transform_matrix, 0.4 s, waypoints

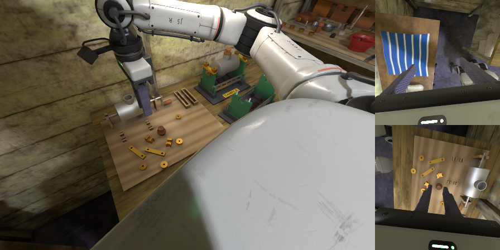R 465 -217 191, 0 0 -100, 98 -22 0, 32. L 466 398 295, 0 0 -100, 0 -100 0, 128. Base. Head -46 50. Camera 123 -55 529, 45 -46 -77, -72 -70 0
right matrix: 0.221 0.975 -0.001 0.465 0.975 -0.221 0.002 -0.217 0.002 -0.002 -1.000 0.191; gripper: 0.032
left matrix: 1.000 0.001 0.000 0.466 0.001 -1.000 0.001 0.398 0.000 -0.001 -1.000 0.295; gripper: 0.128
base: 0.000 0.000 0.000
head: -0.802 0.874

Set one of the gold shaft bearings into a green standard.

right matrix: 0.612 0.791 -0.003 0.470 0.791 -0.612 0.001 -0.212 -0.001 -0.004 -1.000 0.187
left matrix: 1.000 0.001 0.001 0.466 0.001 -1.000 0.000 0.398 0.001 0.000 -1.000 0.295
